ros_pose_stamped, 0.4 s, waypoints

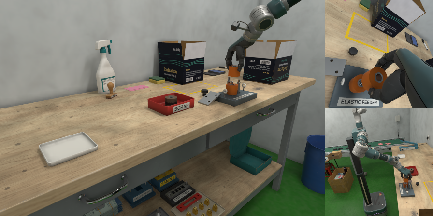R 402 -494 152, 0 1 -100, 86 -51 -1, 44, tips 15 16 124, 24 74 126, 6 75 125, -10 42 56, -22 41 51. Base. Camera 47 443 317, 60 -72 -35, -77 -63 -2
pose: {position: {x: 0.4024, y: -0.4943, z: 0.1523}, orientation: {x: -0.868, y: -0.497, z: -0.002, w: 0.006}}
gripper: {position: 0.0438}
thumb: {thumb_x: 0.0148, thumb_y: 0.0158, thumb_z: 0.1242}
index: {index_x: 0.0237, index_y: 0.0745, index_z: 0.1255}
middle: {middle_x: 0.0060, middle_y: 0.0747, middle_z: 0.1249}
ring: {ring_x: -0.0104, ring_y: 0.0420, ring_z: 0.0560}
little: {little_x: -0.0220, little_y: 0.0415, little_z: 0.0509}
base: {forward: 0.0000, left: 0.0000, turn_left: 0.000}

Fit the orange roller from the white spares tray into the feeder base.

pose: {position: {x: 0.3920, y: -0.5341, z: 0.1336}, orientation: {x: -0.883, y: -0.469, z: 0.002, w: 0.004}}
gripper: {position: 0.0292}
thumb: {thumb_x: 0.0160, thumb_y: 0.0328, thumb_z: 0.1214}
index: {index_x: 0.0226, index_y: 0.0650, index_z: 0.1232}
middle: {middle_x: 0.0060, middle_y: 0.0670, middle_z: 0.1231}
ring: {ring_x: -0.0106, ring_y: 0.0422, ring_z: 0.0558}
little: {little_x: -0.0215, little_y: 0.0415, little_z: 0.0507}
